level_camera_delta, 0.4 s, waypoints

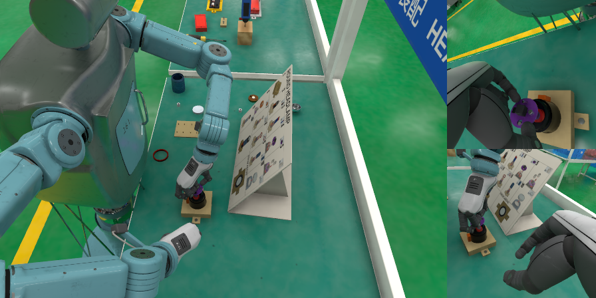R -97 721 367, -25 88 41, 85 0 53, 12, tips 16 28 124, 15 66 125, 6 43 74. L -66 821 570, 20 98 8, 75 -20 63, 21, tips 16 -21 107, 17 -71 108, 6 -44 64. Base. Camera 904, 1 75 67, 100 -1 0

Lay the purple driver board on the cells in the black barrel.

R500500500500500500499t500500500i500500500m500501500 L499503501507500519497t500497499i500503499m500499501
